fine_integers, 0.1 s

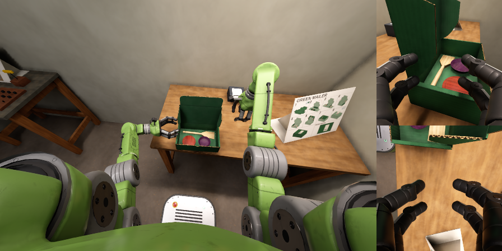R 550 -220 238, 8 5 -100, 99 13 8, 37, tips 18 -27 147, 18 27 147, -18 27 147, -18 -27 147. L 518 118 126, 29 -94 -17, -96 -29 0, 59, tips 19 38 147, 18 -37 146, -18 -38 146, -18 37 146. Base. Camera 104 7 761, 56 5 -83, 9 -100 0
54988,-22000,23813,20553,23407,1354,3747,1834,-2679,14694,1842,2669,14673,-1842,2701,14674,-1842,-2696,14662,51801,11827,12635,15670,-11553,13232,5939,1851,3802,14685,1842,-3737,14633,-1842,-3782,14632,-1842,3749,14625,0,0,0

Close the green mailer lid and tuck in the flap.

59388,-21078,26244,21760,22288,1992,3669,1834,-2647,14697,1842,2616,14674,-1842,2600,14674,-1842,-2641,14664,52035,10457,11302,15342,-10267,14521,5993,1851,3803,14690,1842,-3766,14636,-1842,-3790,14626,-1842,3778,14628,0,3,0
